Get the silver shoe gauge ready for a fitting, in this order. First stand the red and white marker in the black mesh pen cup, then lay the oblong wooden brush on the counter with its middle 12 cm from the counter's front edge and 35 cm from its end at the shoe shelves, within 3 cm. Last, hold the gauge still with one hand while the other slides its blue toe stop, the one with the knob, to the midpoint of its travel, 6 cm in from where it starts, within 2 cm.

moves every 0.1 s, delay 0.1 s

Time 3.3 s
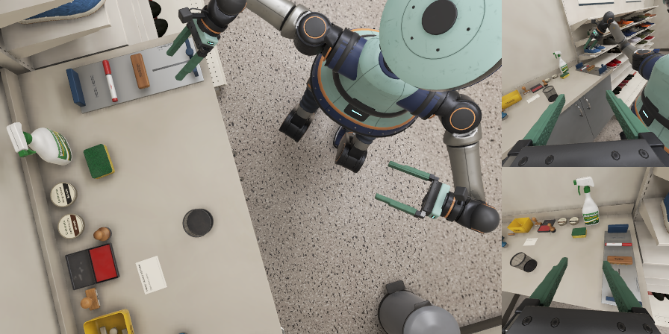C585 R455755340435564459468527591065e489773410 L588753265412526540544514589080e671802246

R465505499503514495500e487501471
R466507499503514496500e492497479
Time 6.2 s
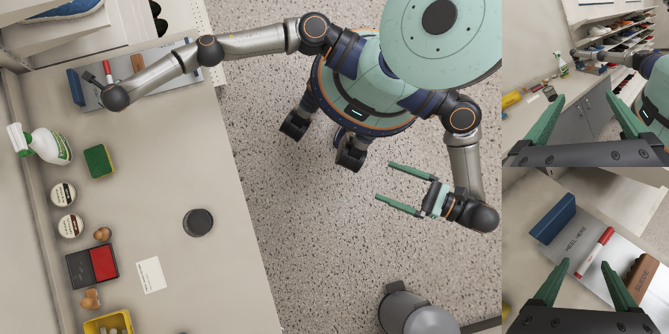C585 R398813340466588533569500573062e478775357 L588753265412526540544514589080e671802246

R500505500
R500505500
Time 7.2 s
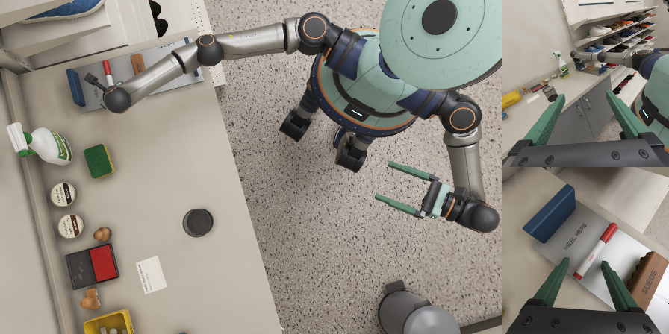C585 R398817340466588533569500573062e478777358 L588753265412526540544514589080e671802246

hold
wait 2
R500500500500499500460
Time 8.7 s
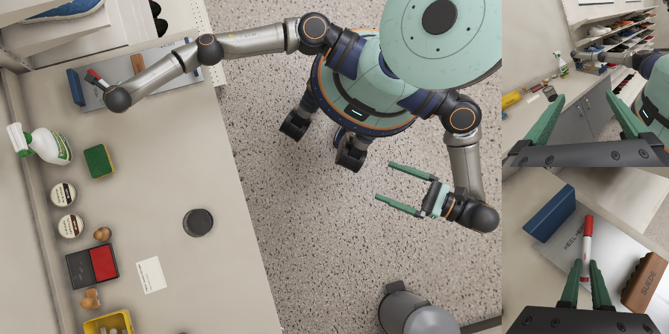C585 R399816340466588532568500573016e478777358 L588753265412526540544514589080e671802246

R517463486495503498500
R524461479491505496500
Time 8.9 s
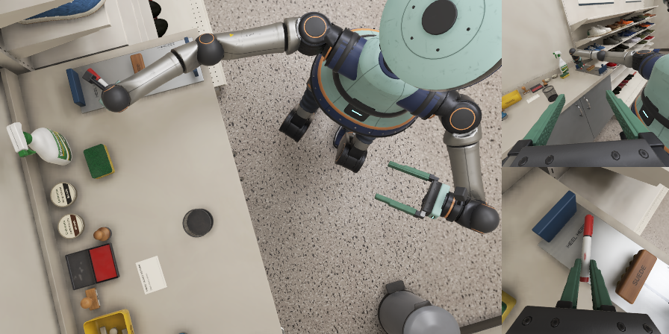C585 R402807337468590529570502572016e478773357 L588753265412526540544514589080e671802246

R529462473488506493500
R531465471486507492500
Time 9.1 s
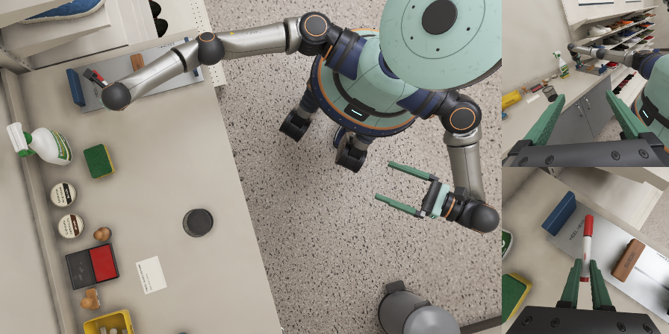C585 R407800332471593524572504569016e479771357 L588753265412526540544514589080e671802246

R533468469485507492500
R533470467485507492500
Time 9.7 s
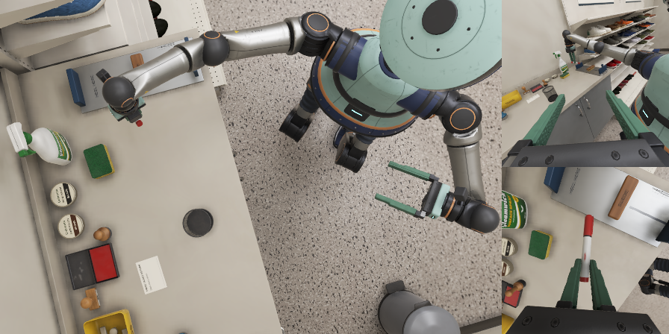C585 R430779307492599490584512552016e483756351 L588753265412526540544514589080e671802246

R532480457484507491500
R531482456484507491500
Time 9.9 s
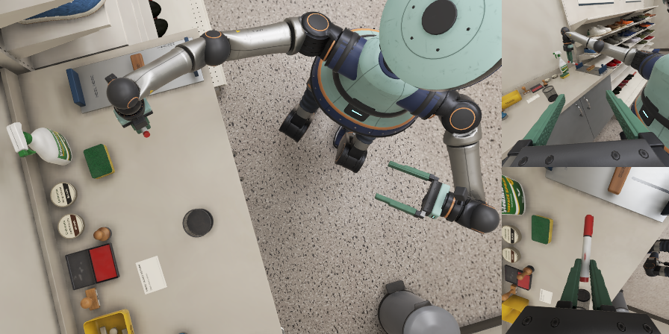C585 R435775300496598481587512547016e483755351 L588753265412526540544514589080e671802246

R530484454484507492500
R529485453484507492500
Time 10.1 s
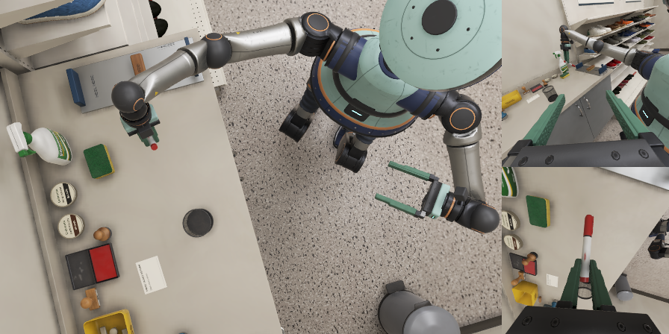C585 R442771291501595470590512541016e484755349 L588753265412526540544514589080e671802246

R528487452484507492500
R527490450484507492500
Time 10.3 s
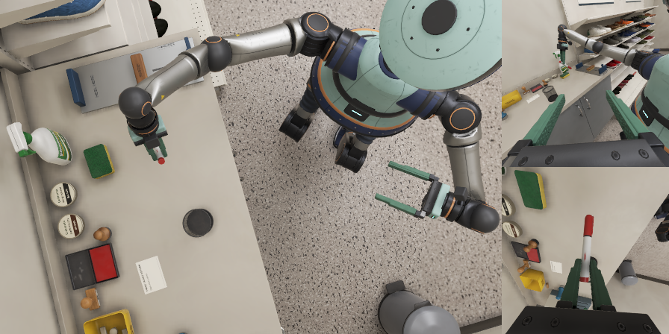C585 R449768280505591458593511535016e484756347 L588753265412526540544514589080e671802246

R525493450484507492500
R524494449484507492500
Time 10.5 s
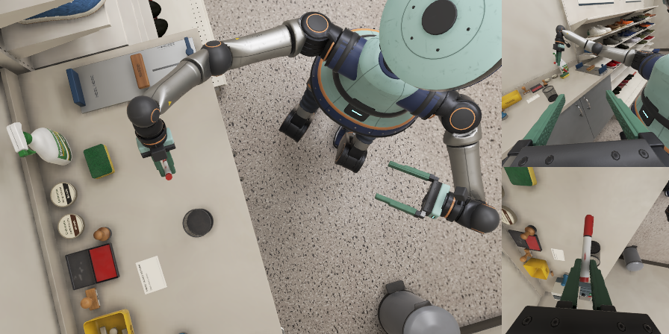C585 R456765266508583445596508527016e484760344 L588753265412526540544514589080e671802246

R523496448484507492500
R522498448485507492500
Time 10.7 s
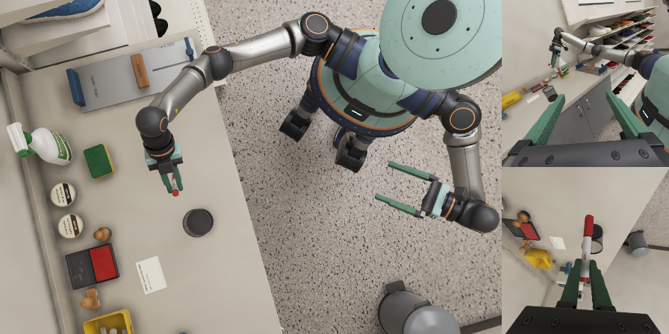C585 R459764258510577438597506523016e484761343 L588753265412526540544514589080e671802246

R519501449488506493500
R517504451491504496500
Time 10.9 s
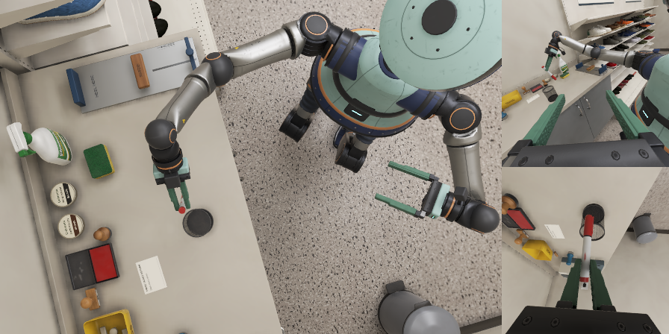C585 R464764246511570429599502517016e485764340 L588753265412526540544514589080e671802246

R512506462494502498500
R507506475
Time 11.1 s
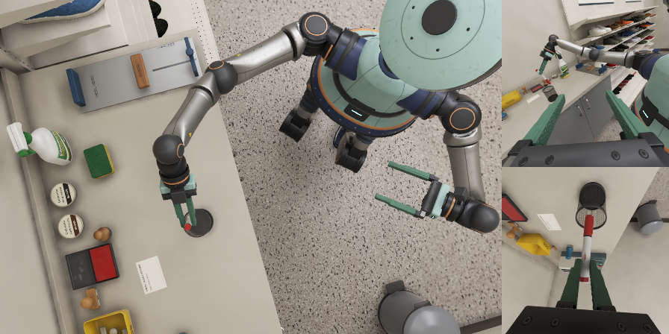C585 R468765236511566425599500515016e487765335 L588753265412526540544514589080e671802246

R502504489
hold
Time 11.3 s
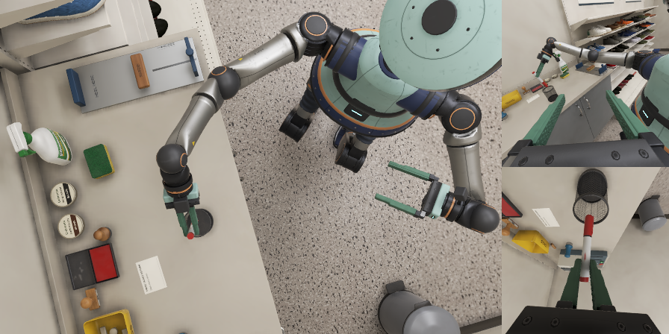C585 R468766232511564424599500514016e489766331 L588753265412526540544514589080e671802246

R500500500
hold
R500501500
R500508501
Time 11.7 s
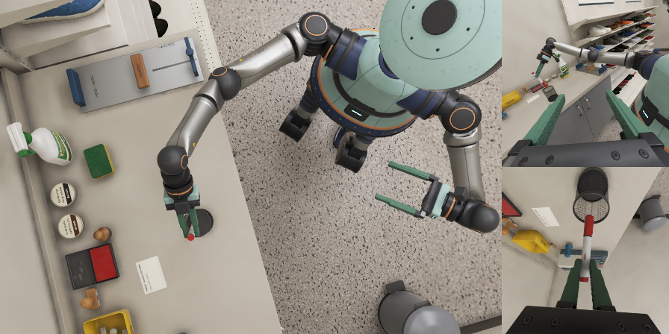C585 R468766231511564424599500514016e490766330 L588753265412526540544514589080e671802246

R500517501
R500525501
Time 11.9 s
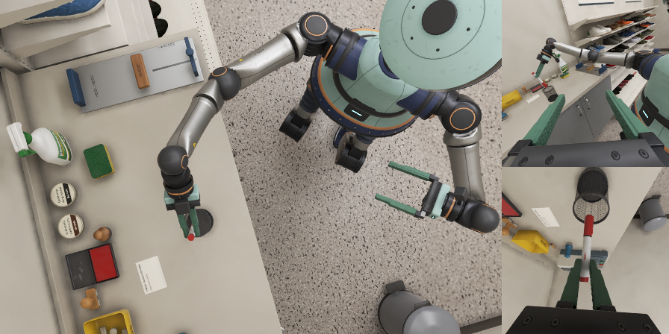C585 R469768231511565424599500514016e489767331 L588753265412526540544514589080e671802246

R500529502
R501531502
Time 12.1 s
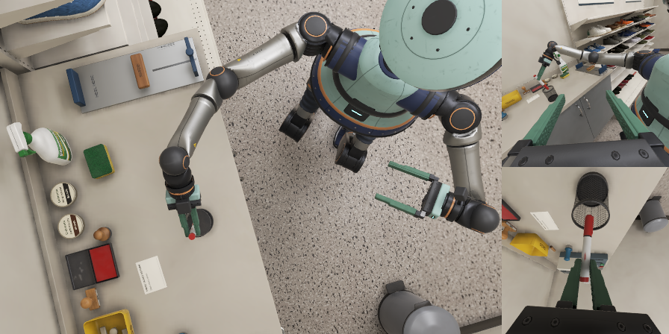C585 R468773231511565424599500514016e487771333 L588753265412526540544514589080e671802246

R500530502
R500529502
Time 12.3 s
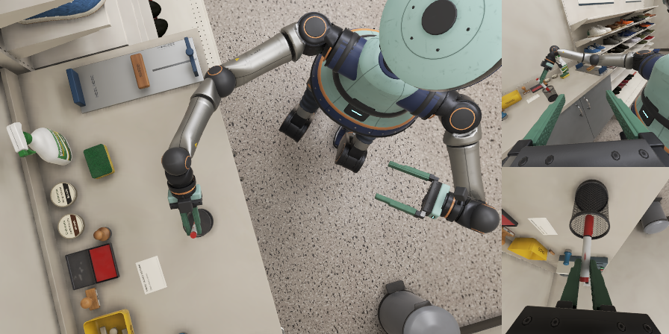C585 R469780232511565424599500514016e486775335 L588753265412526540544514589080e671802246

R501526502
R501520501
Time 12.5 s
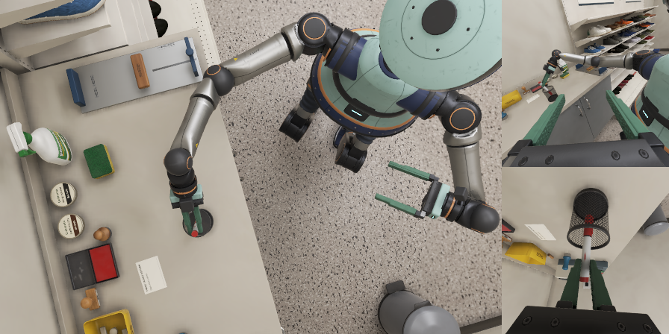C585 R468786232511565424599500514016e485780337 L588753265412526540544514589080e671802246

R500513501
R500508501
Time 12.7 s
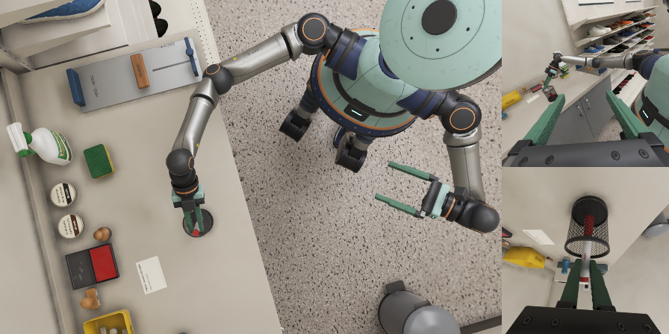C585 R469791232511564424599500514016e484782339 L588753265412526540544514589080e671802246

R500504500500500500515
hold
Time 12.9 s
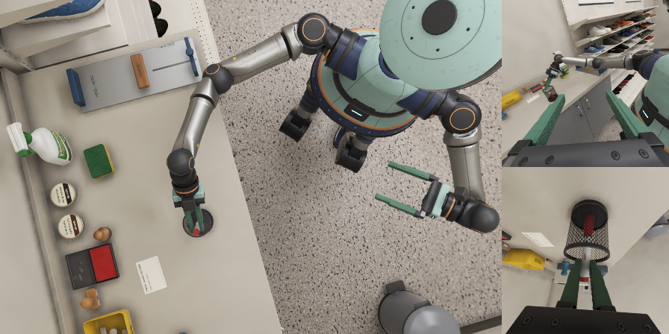C585 R469793233511564424599500514016e484783339 L588753265412526540544514589080e671802246

hold
hold
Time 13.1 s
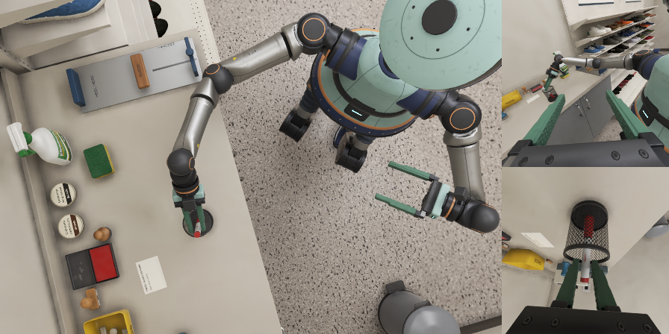C585 R469793233511565424599500514028e484783339 L588753265412526540544514589080e671802246

hold
hold
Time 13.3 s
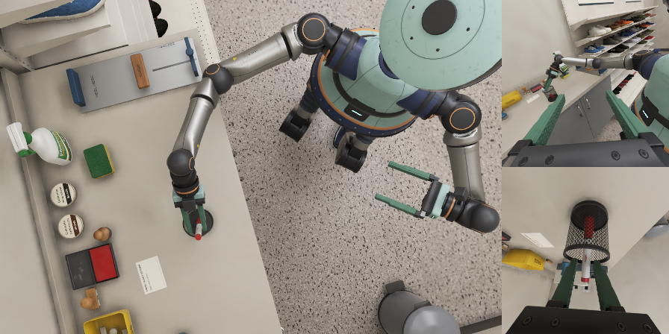C585 R469793233511565424599500514031e484784339 L588753265412526540544514589080e671802246

R498492511
R494485524
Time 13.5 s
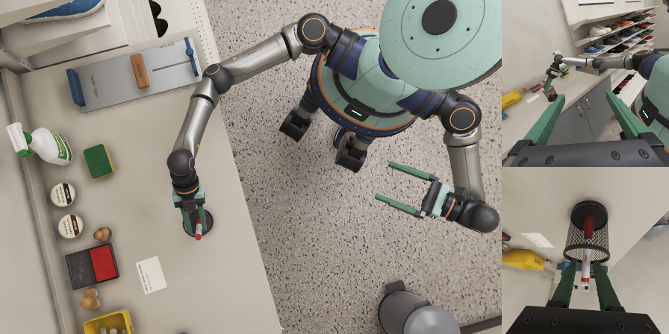C585 R469793233511565425599500514031e484783339 L588753265412526540544514589080e671802246

R488487537501500500500
R483494546503500501505
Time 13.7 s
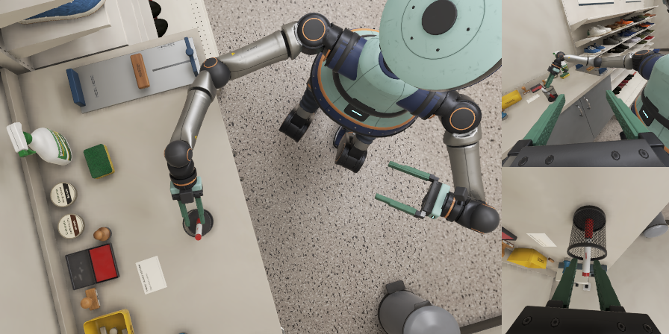C585 R467789240510565424599500514031e482783344 L588753265412526540544514589080e671802246

R480498551506499503500
R480500551508498504509
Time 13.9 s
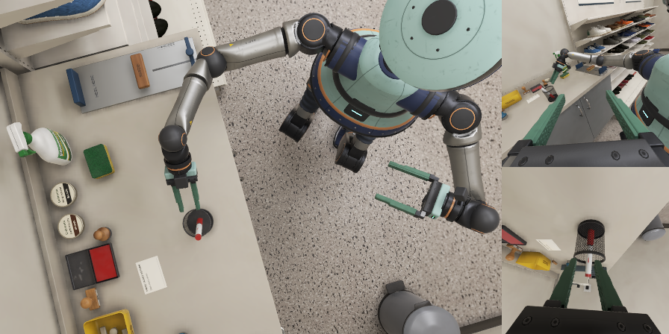C585 R463789251509567426599501514036e480783351 L588753265412526540544514589080e671802246

R479502551508499504500
R478502551508499504507
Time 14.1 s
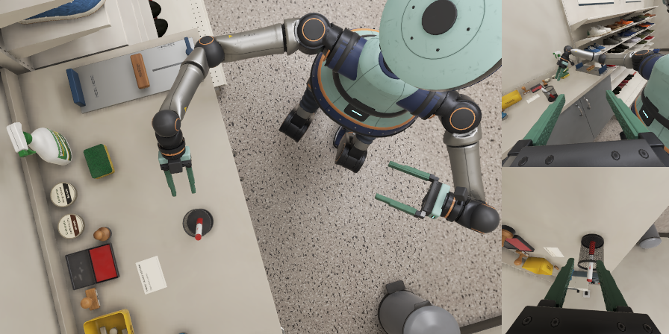C585 R459789262508571431599504515043e478782359 L588753265412525540544514589080e671802246

R478503552509498504500
R479503551509498504507
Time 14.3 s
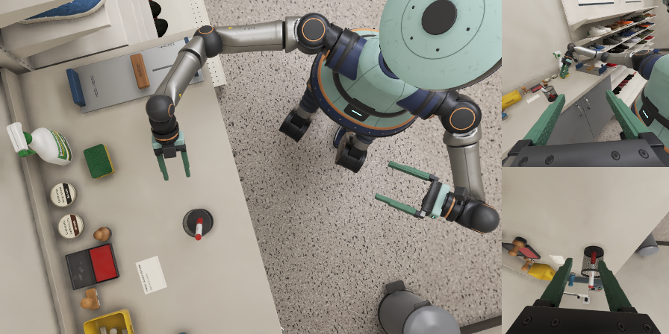C585 R454789273506576435598506516050e477781366 L588753265412526540544514589080e671802246

R479504552509499504500
R479505552509499504505
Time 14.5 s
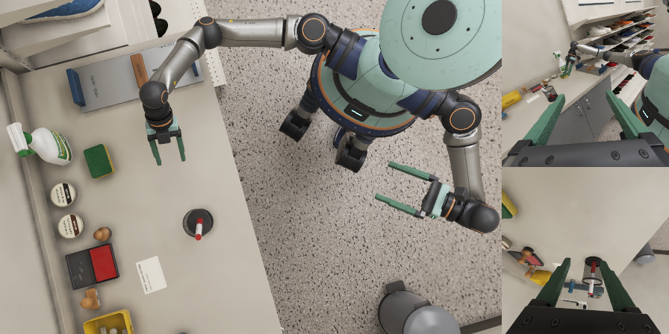C585 R449790285504580440598508518057e477780372 L588753265412525540544514589080e671802246

R479505551509499504500
R478506551509499504500
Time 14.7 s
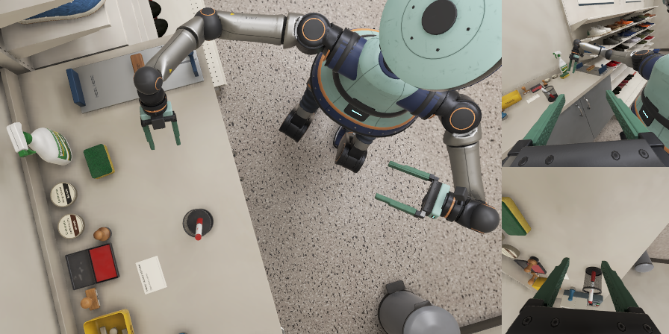C585 R445791296502584445598510519062e478779378 L588753265412525540544514589080e671802246

R478506552509499504500
R478507551509499504500
